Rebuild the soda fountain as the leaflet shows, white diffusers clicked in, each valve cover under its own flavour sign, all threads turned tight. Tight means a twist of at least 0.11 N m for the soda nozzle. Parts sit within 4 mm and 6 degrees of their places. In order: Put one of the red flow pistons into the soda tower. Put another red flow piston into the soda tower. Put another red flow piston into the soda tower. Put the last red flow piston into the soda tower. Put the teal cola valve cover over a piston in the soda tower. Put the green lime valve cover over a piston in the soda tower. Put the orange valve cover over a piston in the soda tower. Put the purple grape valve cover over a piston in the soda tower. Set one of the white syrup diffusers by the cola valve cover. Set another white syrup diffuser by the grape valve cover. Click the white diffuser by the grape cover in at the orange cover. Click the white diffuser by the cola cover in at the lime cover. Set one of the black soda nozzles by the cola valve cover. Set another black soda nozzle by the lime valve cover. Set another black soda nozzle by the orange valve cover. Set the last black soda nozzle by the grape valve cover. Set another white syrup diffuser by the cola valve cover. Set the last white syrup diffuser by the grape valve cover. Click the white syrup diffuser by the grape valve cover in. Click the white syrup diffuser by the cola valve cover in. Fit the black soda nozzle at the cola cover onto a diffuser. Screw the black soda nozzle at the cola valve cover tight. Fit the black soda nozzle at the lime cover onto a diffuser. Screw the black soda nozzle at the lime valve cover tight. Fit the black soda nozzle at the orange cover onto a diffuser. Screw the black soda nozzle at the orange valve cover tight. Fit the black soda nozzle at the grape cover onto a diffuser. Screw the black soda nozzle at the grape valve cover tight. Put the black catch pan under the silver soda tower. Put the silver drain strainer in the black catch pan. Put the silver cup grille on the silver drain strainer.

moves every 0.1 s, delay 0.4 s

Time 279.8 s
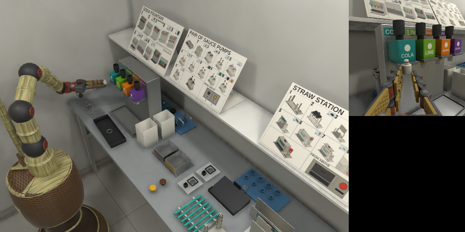C541 R376788666599499514514501401019e307712585

R512493507500498500500
R504494503500499500500
hold
hold
hold
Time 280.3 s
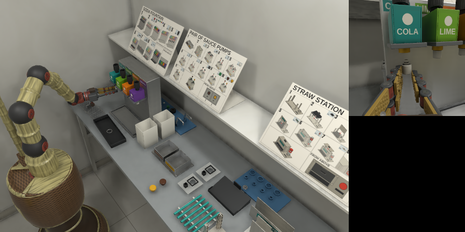C541 R394798669593500536536500407019e317714583

hold
R499494499
R499491499501500499500
R500489499
R500490499
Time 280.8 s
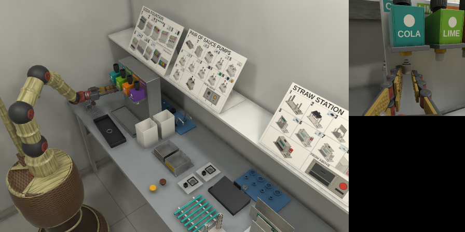C541 R395797670593500536536500407019e318713583

R500491499
R500491498
R500488498
R500487498
R500485499
